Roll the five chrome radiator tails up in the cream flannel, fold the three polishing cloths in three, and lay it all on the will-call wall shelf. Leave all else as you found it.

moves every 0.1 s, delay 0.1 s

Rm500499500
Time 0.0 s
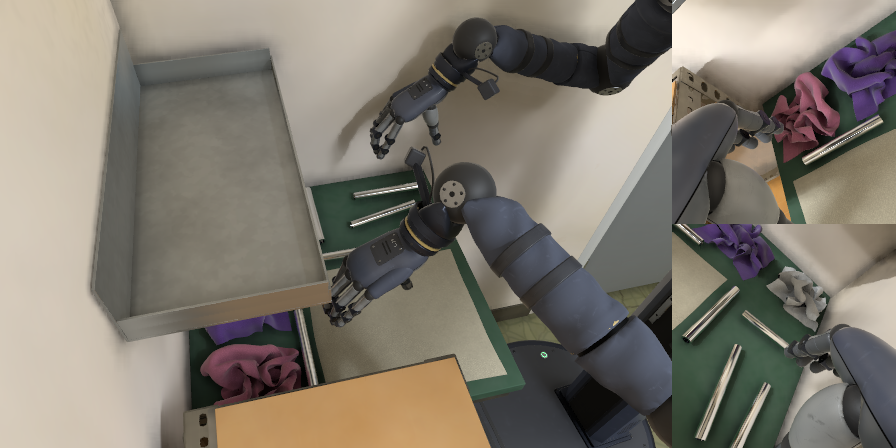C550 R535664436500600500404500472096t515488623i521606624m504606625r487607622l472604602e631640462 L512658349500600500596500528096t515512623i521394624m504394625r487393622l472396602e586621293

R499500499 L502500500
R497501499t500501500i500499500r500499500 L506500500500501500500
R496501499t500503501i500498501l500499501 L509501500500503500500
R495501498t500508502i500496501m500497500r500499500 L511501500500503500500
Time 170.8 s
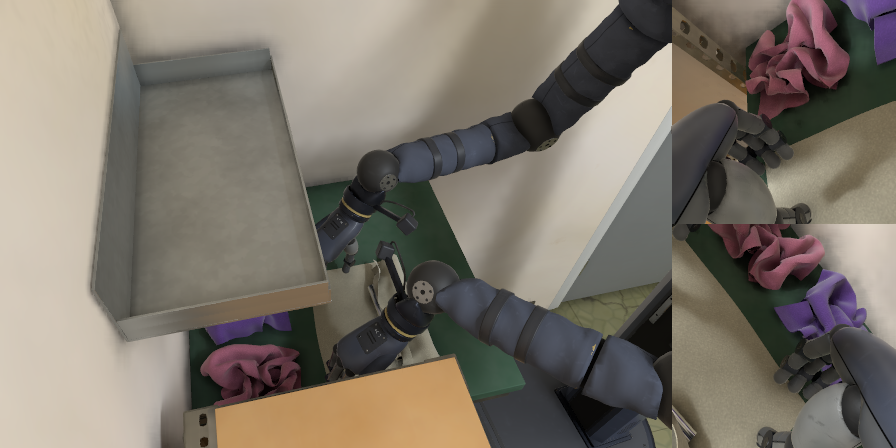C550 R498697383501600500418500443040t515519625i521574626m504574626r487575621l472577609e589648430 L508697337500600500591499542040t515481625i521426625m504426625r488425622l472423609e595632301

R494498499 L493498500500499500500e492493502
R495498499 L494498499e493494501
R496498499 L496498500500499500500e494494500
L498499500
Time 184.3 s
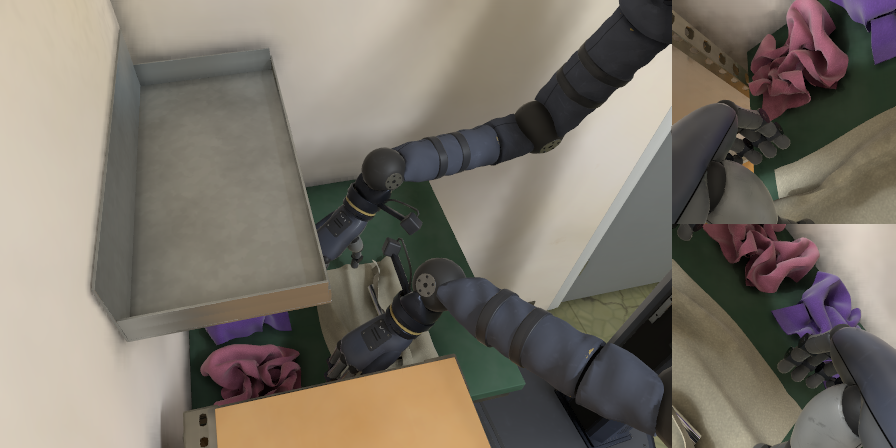C550 R500695383500600500416500445066t515506624i521587626m504587626r487588622l472590609e591648430 L510695337500600500592500540066t515493624i521413625m504413625r487412622l473411609e588624293

R500503501 L501503500t500498500i500501500r500502500l500501500
R500505500 L501505500501501500500t500493500i500503500m500501500
R500506500 L501506500t500497500m500503500r500503500l500502500
R501507500 L502507499t500495500i500503500m500502500
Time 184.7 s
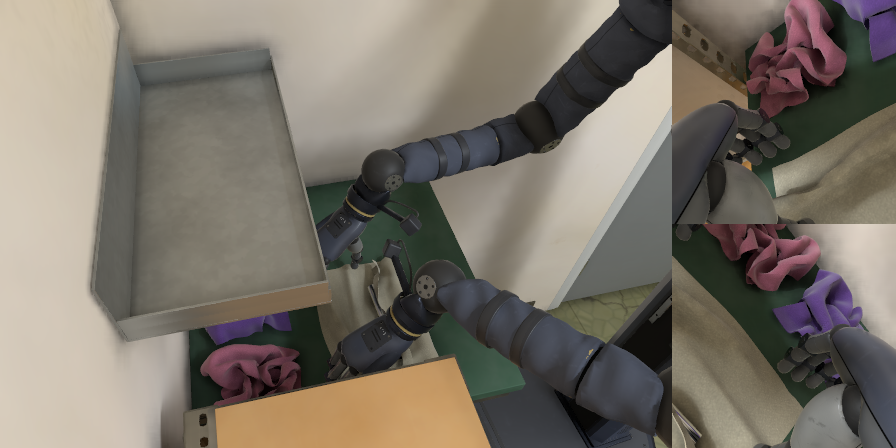C550 R500696383500600500416500445066t515506624i521587626m504587626r487588622l472590609e591648430 L510696338500600500592500539063t515491624i521414625m504413625r487414622l473412609e589624293

R501507500500500501500 L502507500t500501500i500502500m500503500r500502500l500502500
R501507500 L501506501t500497500i500502500m500501500
R500506501 L501506501t500501500m500503500r500502500l500502500
R500505501 L502506500m500502500
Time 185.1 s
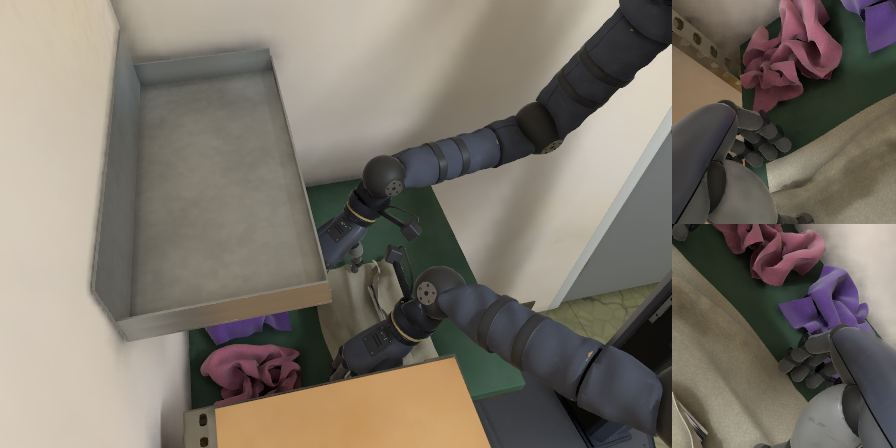C550 R500699383500600500416500445066t515506624i521587626m504587626r487588622l472590609e592649430 L510699337500600500592500539057t515488624i521417625m504416625r487416622l473414609e589625294

R500504500 L501504500t500501500
hold
L500500500
hold
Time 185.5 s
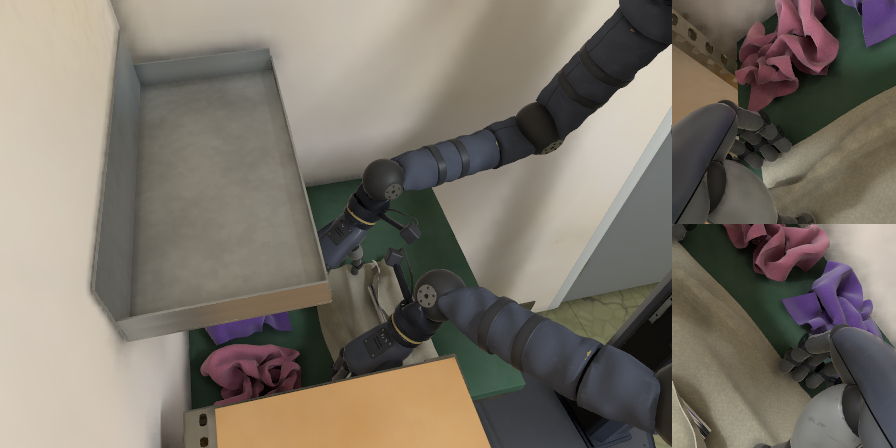C550 R500701383500600500416500445066t515506624i521587626m504587626r487588622l472590609e592649430 L511701337500600500592500539056t515489624i521417625m504418625r487417622l473415609e590626294

R500500500
hold
R500501500 L500501500
L500502500
R500501500 L501503500
R500501500 L501503500
R500502500 L500504500
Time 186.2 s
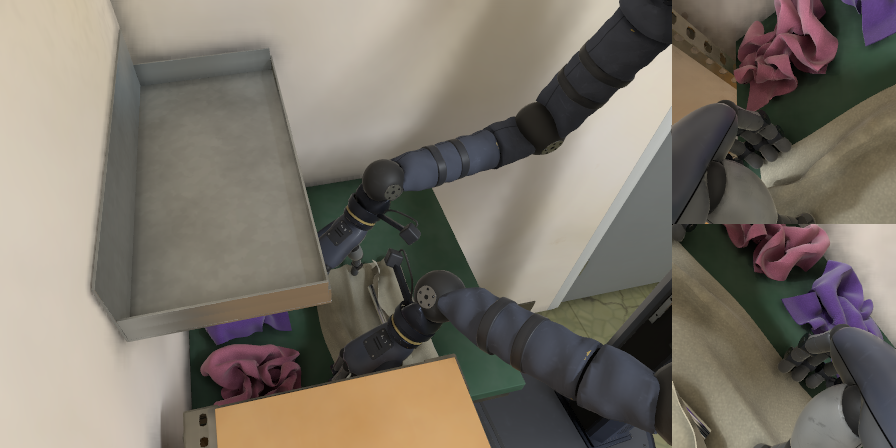C550 R500702383499600500416500445066t515506624i521587626m504587626r487588622l472590609e592649430 L511702338500600500592500539056t515489624i521417625m504418625r487417622l473415609e590626295

hold
Lm500500501
R500502500
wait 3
Rt500503500m500499500r500495500l500495500 Lt500496500i500502500r500506500l500506500
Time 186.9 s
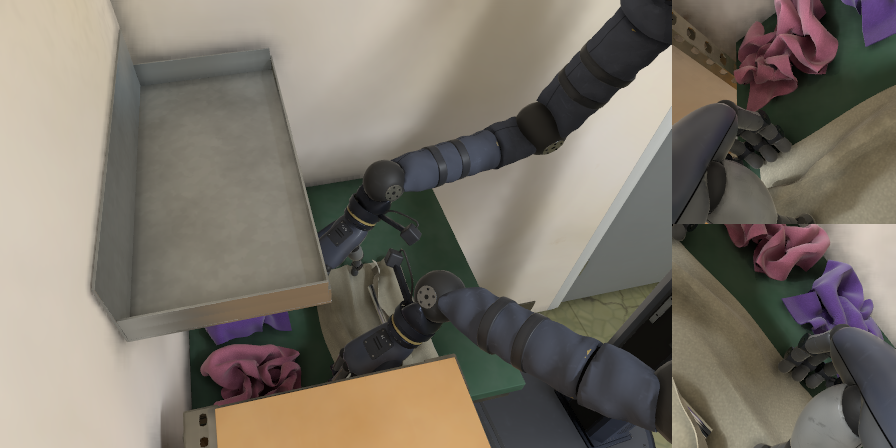C550 R500702383499600500416499445066t515506624i521587626m504588625r487588622l472590609e592649430 L510702338499600500592501539057t515489624i521418625m504418625r487417622l473415609e590626295

R501502500t501510500i500497500m500497500 L502503500t501492500i500504500m500502500
R502502501t501519499i500492500m500495500 Lt501485499i500507500m500503500
Rt502530496i499486499m500491499r500498500 Lt501479497i500510499m500507499r500503500l500502500
R501502501t503533493i499483498m500489498r500496500l500497500 L501504500t501479496i500510498m500509499r500503500l500503500
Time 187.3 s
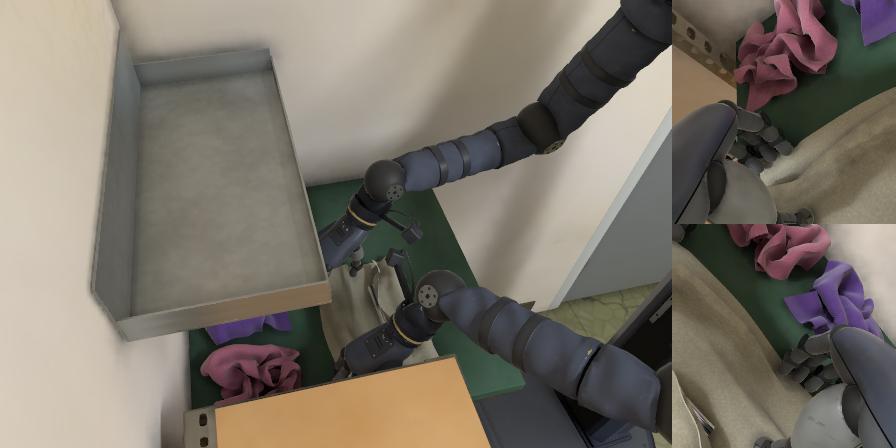C550 R501702384499600500416499445053t515516624i521583626m504585625r487583622l472585609e592649430 L511702338499600500592500539047t515482624i521423625m504418625r487423622l473421609e590626295

R501502502t502520495i500485498m500489499r500492500l500492500 L501503500t501488498i500508499m500509500r500505500l500505500
R502502502t500506498i500491498l500494500 L503503500t500498500m500505500
R503502503t499489503i501500500m500499501r500498500l500498500 L504503500t500508502i500499501m500502501r500501500l500500501
R503502503t498479505i500506501m500503501 Lt499513503i500495501r500498500l500497500
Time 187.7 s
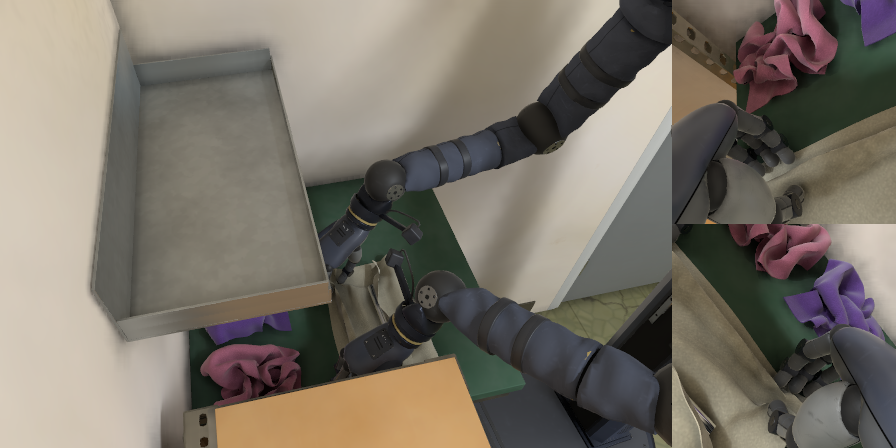C550 R501702384499600500416499445016t517541619i521570624m504573624r487576622l472578609e593649430 L511702338499600500592501539024t516466622i521431624m504424625r487428622l473426609e590626295

R503501502t498477505i500508502m500504501r500502500l500502500 Lt499514502i500494501m500501500r500497500l500497500
R502502502t499487503i500505501m500500501r500499500l500499500 L503504500t499508501i500498500m500504500r500499500l500499500
R501503502t500494501 Lm500505500l500501500
R502503502t500501500i500499500m501500500r500493500l500493500 L503505500t500501500i500502500r500502500l500502500
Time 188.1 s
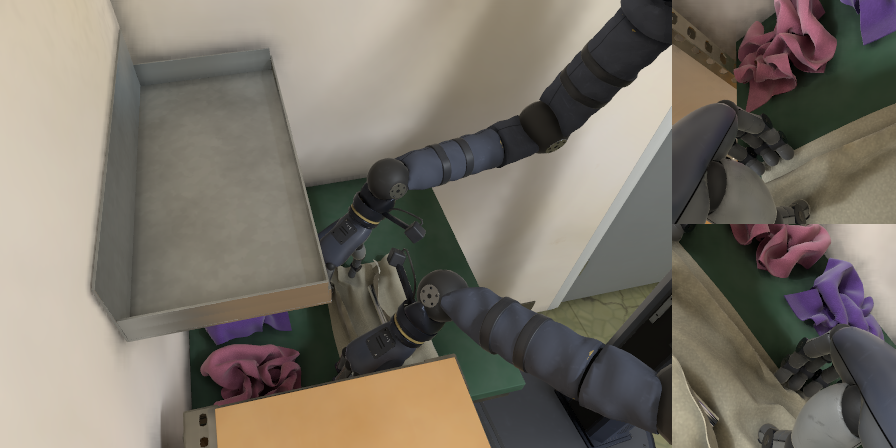C550 R502702384499600500416499445039t515522624i521576625m504577625r487576622l472578609e594649431 L511702338499600500592501539039t515478624i521427625m504423625r487425622l472423609e590627295

R503503503t500505500i500496500m500499500 Lt500496500m500501500r500504500l500504500
R503503503t501512498i500492499m500497499 L504505501t501487498i500506499m500503499
R503503502t501519495i500488498m500494499 Lt502477495i499510498m500506499
R502503502t502527491i499482496m500491498r500499500l500499500 L503504500t503469489i499515496m500510498l500502500
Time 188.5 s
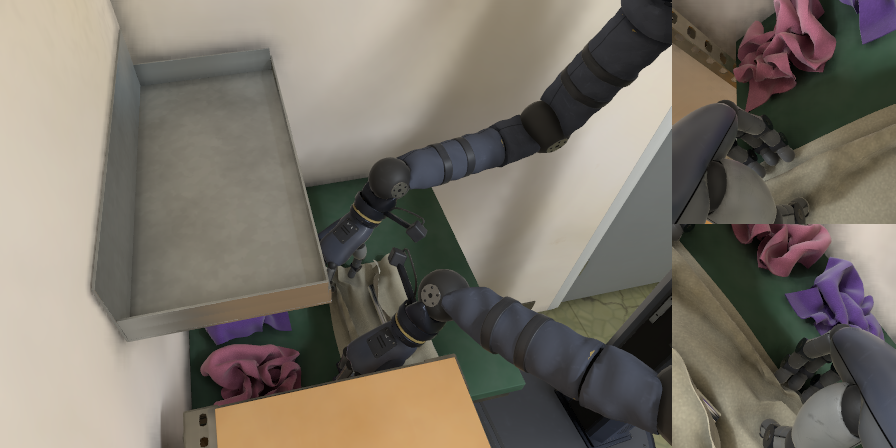C550 R503702385499600499416499445030t516529623i521573625m504576625r487570622l472573609e594649432 L512702338499600500592501539032t515473623i521430625m504422625r487429622l472427609e591627295

R502502502t502519493m500492498r500498500l500497500 Lt502478491i499512497m500511498r500503500l500503500
R502502503t501507498i499490498m500494499r500496500l500496500 L503503500t501492498i500506499m500509499r500505500l500505500
Rt499495503i500497500r500495500l500495500 Lt500503503i500502501m500504501r500505500l500505500
Rt499491504i500499500m500500501r500495500l500496500 Lt499507504i500501501r500505500l500505500
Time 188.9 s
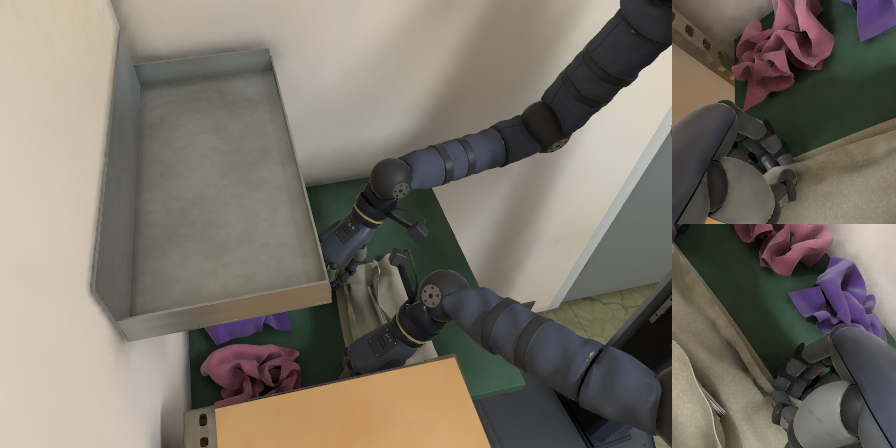C550 R503702385499600499416499445001t517549617i521562623m504567623r487567622l472569609e595650432 L512702338499600500592500539002t517452618i520439623m504433623r487433622l472431609e591627295

Rt499490505i500500501r500496500l501496500 Lt499508504r500504500l500504500
Rt499491504i500500501 Lt499507503i500499501m500501501r500504500l500504500
Rt499493503i500501501m500501501 Lt499506502
Rm500500501r500498500l500498500 Lt499505502i501498501
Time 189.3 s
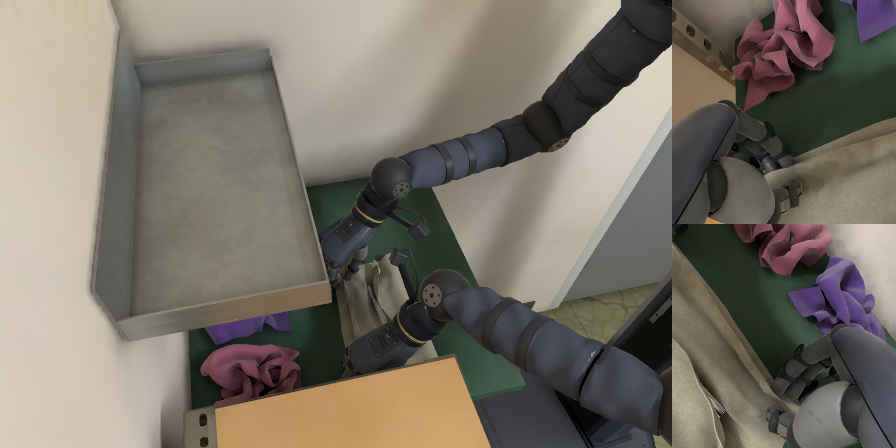C550 R503702385499600499416499445012t516538622i521562625m504567624r487563622l473565609e595649432 L512702338499600500592501539010t516461622i520440624m504433624r487438622l472436609e591627294

Rt500496501 Lt500504501r500501500l500501500
Lt500503501
Lr500501500
Rt500496501 Lt500502501i500498501
R499502501t499493501i500503500r500503500l500503500 L500504500t500505501i500496501r500497500l500497500
R499501501t499491502i500504501r500505500l500505500 Lt500507501i500494501m500500501r500494500l500494500
Rt499491502r500506500l500506500 Lt500508501r500493500l500494500
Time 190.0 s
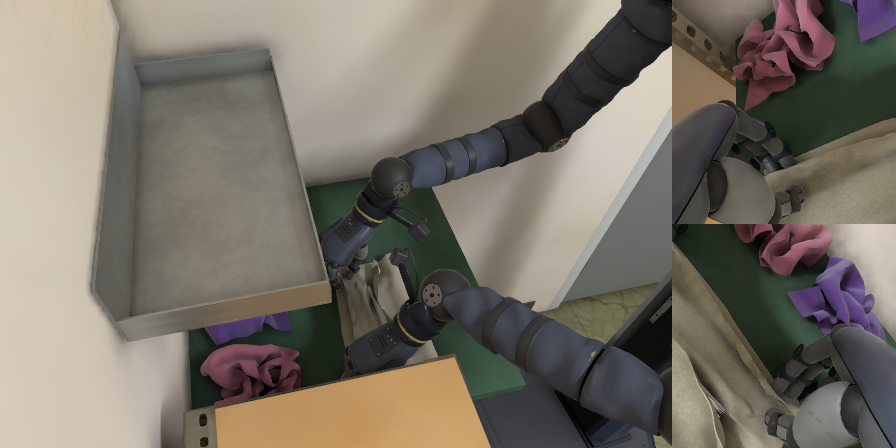C550 R503702385499600500416499445014t516536623i521563625m504567625r487562622l473564609e595649432 L512702338499600500592501539014t515465624i521440625m504433625r487439622l472437609e591627295

Rt500493501i500503501 L501503500t500509501i500493501
Rt500493500 Lt500508501i500494501
Ri500503500 Lt500507501i500494501
Rt500495500
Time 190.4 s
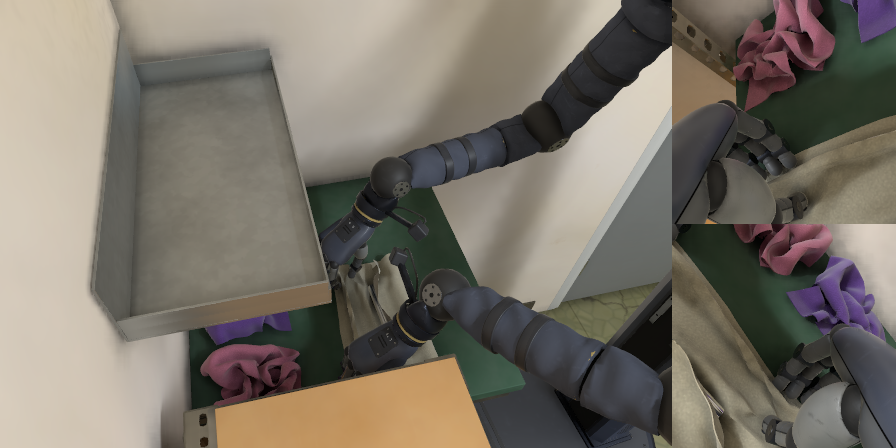C550 R503702385499600500416499445023t515528624i521565625m504567625r487567622l472569609e595649432 L512702338499600500592500539023t515472624i521435625m504433625r487432622l472431609e591627294

Rt500503500i500499500r500494500l500494500 Lt500497500i501500500r500506500l501506500
Rt501513498i500493499m500498500 L500503499t501490498i500504499m500502499
Rt502523493i499488497m500495498 Lt501484496i500508498m500504499
Rt503527490i499485495m500493498 Lt501483495i499508498l500501500
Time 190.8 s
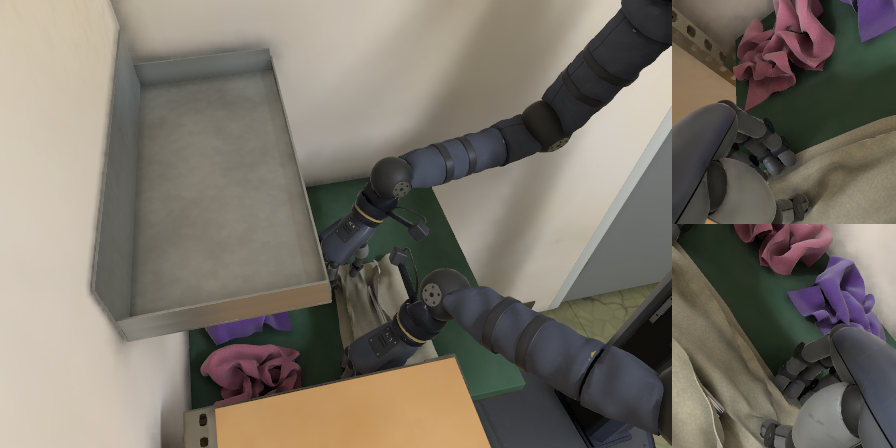C550 R503702385499600500416499445022t515529624i521566625m504567625r487563622l472565609e595649432 L512702338500600501592500539023t515471624i521434625m504433625r487437622l473436609e591627294

R499501500t502521491i499486495m500493498r500498500l500498500 Lt502481493i499510497m500506498r500501500l500501500
Rt501512495i500491497r500498500l500498500 L501503500t502485494i500509498m500506499r500502500
R500501500t501510496r500497500l500497500 Lt501490496i500507498m500506499l500502500
Rt501507498i500492498m500498500r500497500 Lt501493497m500503500r500503500l500502500
